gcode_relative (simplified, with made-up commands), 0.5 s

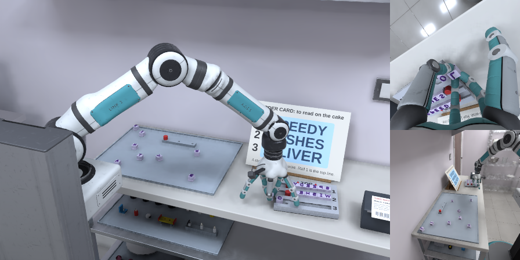R 427 -513 43, 0 0 -100, 99 12 0, 18, tips 0 -17 146, 89 -29 145, 9 14 146, -10 14 146, -89 -29 145. Base. Camera -716 -707 860, 83 34 -45, 37 -93 -2

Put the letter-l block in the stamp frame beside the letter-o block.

G91 G1 X6.3 Y-25.0 Z-0.5 A-2.2 B-0.5 C-0.8 S3.4
